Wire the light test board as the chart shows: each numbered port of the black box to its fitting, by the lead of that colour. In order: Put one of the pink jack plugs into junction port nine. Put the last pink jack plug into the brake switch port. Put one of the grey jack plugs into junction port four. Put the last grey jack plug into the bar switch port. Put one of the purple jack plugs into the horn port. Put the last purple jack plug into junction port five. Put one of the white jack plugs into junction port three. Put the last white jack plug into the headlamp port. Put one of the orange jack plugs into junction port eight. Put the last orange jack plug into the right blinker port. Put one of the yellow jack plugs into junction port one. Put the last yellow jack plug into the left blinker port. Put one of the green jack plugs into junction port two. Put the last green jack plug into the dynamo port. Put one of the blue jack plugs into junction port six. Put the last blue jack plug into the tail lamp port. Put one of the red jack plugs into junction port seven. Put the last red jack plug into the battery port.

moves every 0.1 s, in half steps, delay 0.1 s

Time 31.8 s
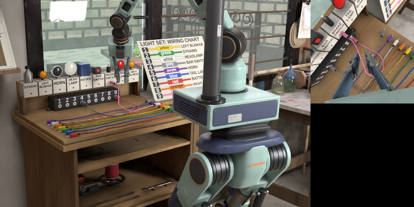C515 R472599714501591542600501496019e516475637

R581532548499544497500
R560552547501530498500
R538560537500518500500
R522556529
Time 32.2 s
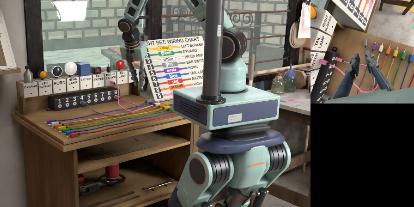C515 R488606723515591539594500465019e512480643

R509538518
R504518508
hold
hold
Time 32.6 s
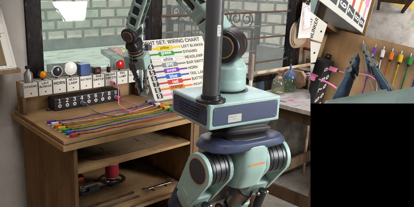C515 R491614728516591539592500462019e508485648

hold
R502508505500512500500
R508520513500526500500
R512530519501528498500
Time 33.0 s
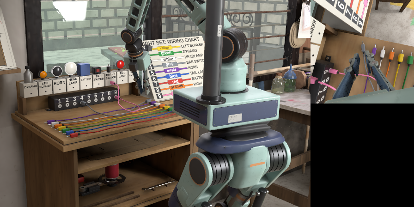C515 R492615728518591538590500456019e507486649

R514536520501522498500e480534527
R511536517502512501500
R510534514502504501481
R506520508500500500500
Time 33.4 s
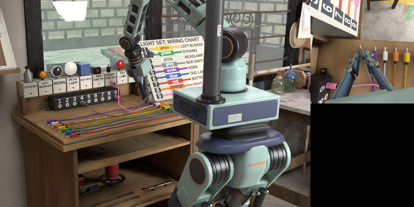C515 R494623733524590535583500444019e502493654

hold
hold
hold
hold
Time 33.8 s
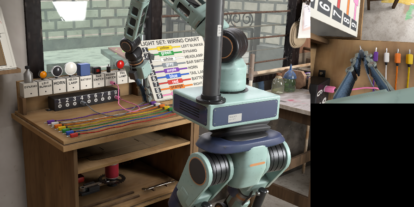C515 R495625733524590535583500444012e502495655

R500496500
R499474497
R497450497
R494428494500498500500
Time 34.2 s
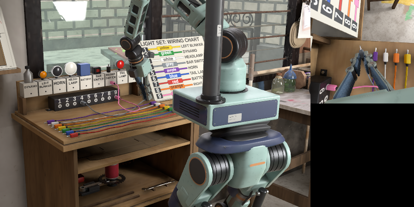C515 R495621733524590535583500444011e502494654

R489416490500492500500
R473418480500478500500
R458430475500462500500
R451454472501454498500
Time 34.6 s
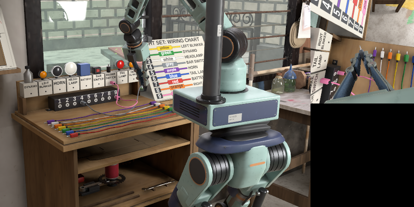C515 R490604730518591538589501455011e510483648

R446474473501450498500
R444486472500448500500
R448490473500450500500
R450492474500450500500
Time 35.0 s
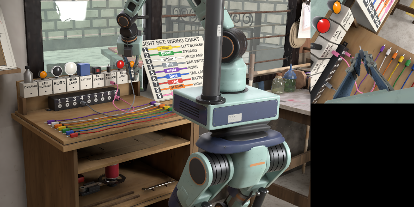C515 R477598723502590543600500496011e518476642

R446494473497448501500
R446494473497448501500
R445496474500448500500
R442502477500448500500
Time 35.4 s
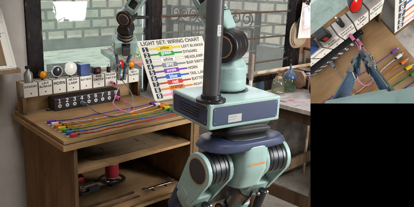C515 R467597718487591540595500530011e522474644

R439510487500450500500
R442524507499462502500
R448538522499476502500
R463540527
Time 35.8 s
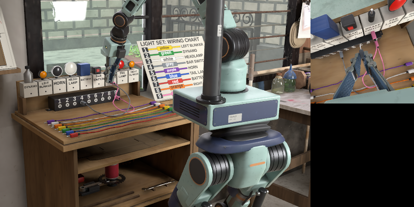C515 R454601717476591534581499559011e523476651

R476532526
R488518515
hold
hold
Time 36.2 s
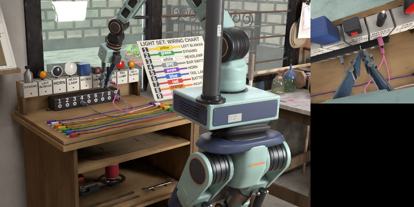C515 R450607721475591533580500561011e518482658

hold
hold
R498496506500498500500
R494494511502496501500
R493496514
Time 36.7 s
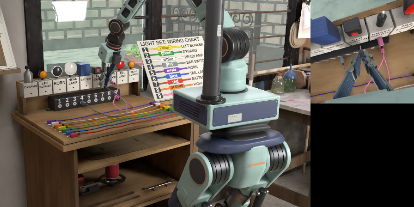C515 R449606721474591534579500561011e518482658

R491500514
R491500514
R488500515
R487500519
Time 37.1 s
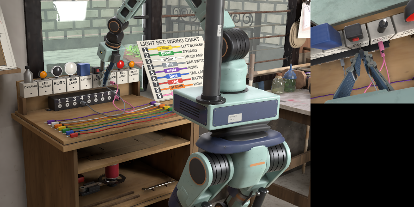C515 R448606724474591533578500562011e518484660

R485500518
R484500520
R484500522
hold
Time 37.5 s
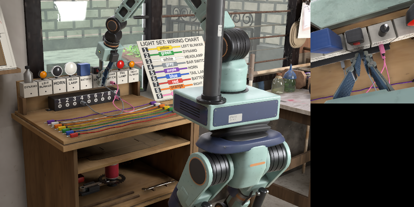C515 R446606726475591533579499562011e518485662

R488500515503498503500
R493500508
R499500504
R500500500
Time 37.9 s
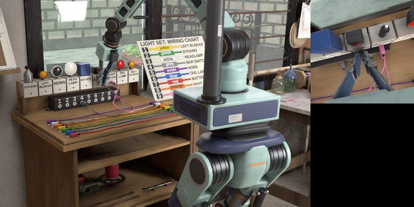C515 R446606726474591533578500562011e518485661

R501500498
hold
hold
R501500498500500500510
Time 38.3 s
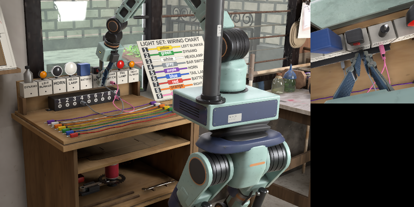C515 R446606726474590534578500562011e518485661

R501500498500500500507
hold
hold
R507490492
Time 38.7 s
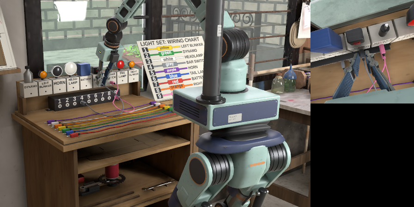C515 R447606725474590534578500562019e518485661

R519470477
R516460455500488500500
R501464430500470500500
R482478424500456500500
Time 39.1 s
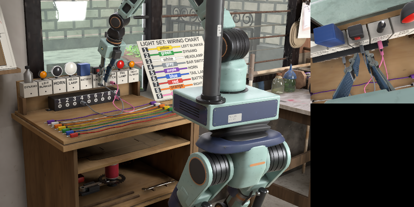C515 R449601720472590533576500565019e522480657

R467492425500448500500
R459502428498444499500
R457506430498444499500e526518547
R457504430500444500500e521524550
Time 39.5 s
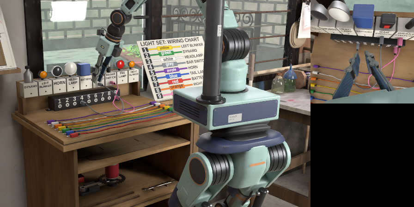C515 R443598704462590521548500588019e530477659

R457504430500444500500e514528550
R457504430498442499500e505534551
R457506430498444499500e499538551
R458506428500444500500
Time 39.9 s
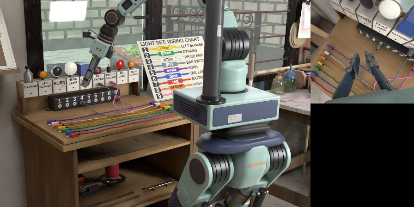C515 R434599688458591504507499600019e532483669

R458504428500444500500
R457508430497444501500
R454516426497444501500
R452534430500450500500
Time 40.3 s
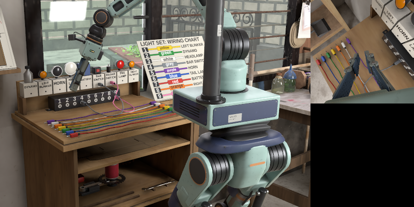C515 R424600673460591486465500594019e529492678

R452554437500462500500
R461562454500478500500
R474556472499490502500
R484538486
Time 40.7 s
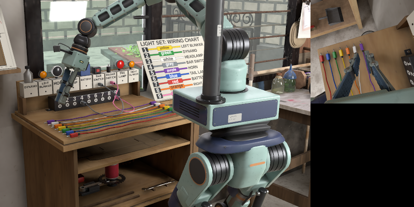C515 R415610659467591475440501580019e517506681

R493518495
hold
hold
R502500501
